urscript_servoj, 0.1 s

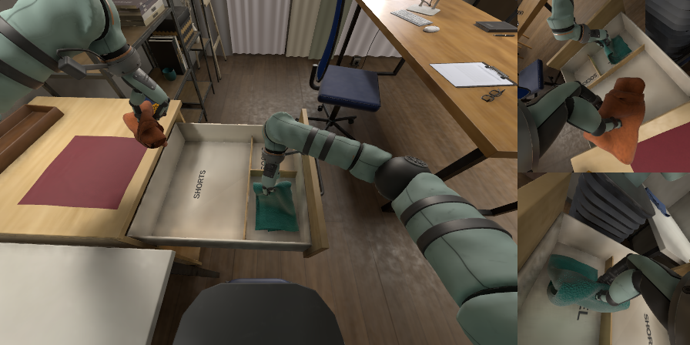R joints 77 29 -62 78 134 -116 -51, 473 -46 725, 7 -15 -99, -88 45 -13, 3, tips 5 29 104, 18 40 105, 5 47 107. L joints 89 67 -51 90 139 -121 6, 551 263 942, -8 46 -88, -15 87 47, 7, tips 19 -19 105, 18 -40 105, 3 -37 105. Torso joints 140. Base. Head 0 42. Camera 214 1 1232, 54 0 -84, 0 -100 0
servoj([1.3442, 0.5135, -1.0851, 1.3635, 2.3457, -2.0250, -0.8827]) # right
rq_move(247) # right
set_thumb([0.005, 0.029, 0.104]) # right
set_index([0.018, 0.040, 0.105]) # right
set_middle([0.005, 0.047, 0.107]) # right
servoj([1.5481, 1.1684, -0.8866, 1.5734, 2.4228, -2.1145, 0.1053]) # left
rq_move(232) # left
set_thumb([0.019, -0.019, 0.105]) # left
set_index([0.018, -0.040, 0.105]) # left
set_middle([0.003, -0.037, 0.105]) # left
set_torso([0.140])
set_base([0.000, 0.000, 0.0000])
set_head([-0.0010, 0.7317])

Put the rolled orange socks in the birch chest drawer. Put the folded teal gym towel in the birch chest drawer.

servoj([1.3393, 0.4899, -1.0811, 1.2971, 2.3308, -2.0319, -0.9262]) # right
rq_move(255) # right
set_thumb([0.015, 0.060, 0.089]) # right
set_index([0.015, 0.021, 0.094]) # right
set_middle([0.004, 0.033, 0.099]) # right
servoj([1.5484, 1.1682, -0.8869, 1.5730, 2.4239, -2.1152, 0.1050]) # left
rq_move(255) # left
set_thumb([0.016, -0.053, 0.092]) # left
set_index([0.014, -0.019, 0.093]) # left
set_middle([0.005, -0.027, 0.098]) # left
